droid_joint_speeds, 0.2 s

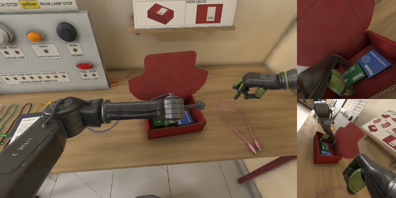R joints 8 72 5 93 115 -70 -55, 441 -401 146, 16 23 -96, 57 77 28, 0, tips 21 44 81, 17 47 124, 6 43 74, -10 40 66, -22 39 60. L joints 71 -2 -91 91 34 -94 95, 450 -117 37, 0 0 -100, -100 -5 0, 68, tips 15 -5 124, 24 -88 126, 7 -88 125, -10 -40 65, -22 -40 57. Torso joints 400. Base. Camera 101 -12 548, 67 -7 -74, -11 -99 0

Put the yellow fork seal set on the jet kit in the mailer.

[0.00, 0.00, 0.00, 0.00, 0.00, 0.00, 0.00, 1.00, 0.000, 0.000, 0.000, 0.000, 0.000, 0.000, 0.000, 0.000, 0.000, 0.000, 0.000, 0.000, 0.000, 0.000, 0.000, 0.24, 0.03, 0.31, 0.20, 0.24, -0.31, -0.13, 0.28, 0.000, 0.000, 0.000, 0.000, 0.000, 0.000, 0.000, 0.000, 0.000, 0.000, 0.000, 0.000, 0.003, 0.000, 0.009, 0.000, 0.000, 0.000, 0.00]
